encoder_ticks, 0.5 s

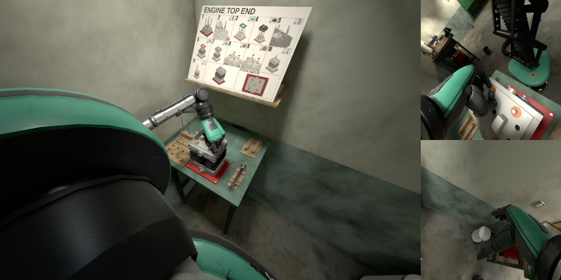R joints 18 73 28 112 78 -103 14, 379 -440 492, 0 0 -100, 100 0 0, 96, tips 15 -12 123, 21 106 124, 4 106 125, -13 107 122, -28 104 102. L joints 10 55 -6 99 93 -102 -89, 353 325 185, 0 0 -100, 29 96 0, 2, tips 17 -34 106, 18 -58 108, 7 -45 63, -10 -43 56, -22 -42 51. Torso joints 406. Base. Head 43 45. Camera 65 55 641, 51 48 -71, 68 -73 -1
2249,2876,2370,3328,2931,877,2207,96,15,-12,123,21,106,124,4,106,125,-13,107,122,-28,104,102,2167,2669,1978,3170,3112,893,1033,2,17,-34,106,18,-58,108,7,-45,63,-10,-43,56,-22,-42,51,406,0,0,2048,2537,2559

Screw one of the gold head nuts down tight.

2251,2878,2369,3328,2933,876,2208,96,15,-12,123,21,106,124,4,106,125,-13,107,122,-28,104,102,2227,2691,1901,3146,3134,866,956,0,17,-35,105,19,-55,107,7,-45,62,-11,-42,57,-21,-42,51,405,0,0,2048,2538,2559
